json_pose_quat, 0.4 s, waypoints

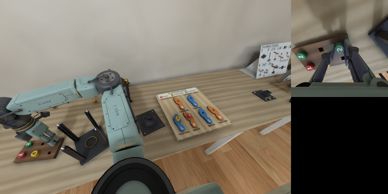R 563 393 54, 0 0 -100, -41 -91 0, 24. Base. Camera 235 -21 570, 68 -19 -71, -27 -96 0
{"arm": {"position": [0.563, 0.393, 0.054], "rotation": [0.001, -0.978, 0.211, 0.003], "gripper": 0.024}, "base": [0.000, 0.000, 0.000]}

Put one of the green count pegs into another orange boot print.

{"arm": {"position": [0.632, 0.325, 0.178], "rotation": [0.003, -0.958, 0.287, 0.002], "gripper": 0.015}}
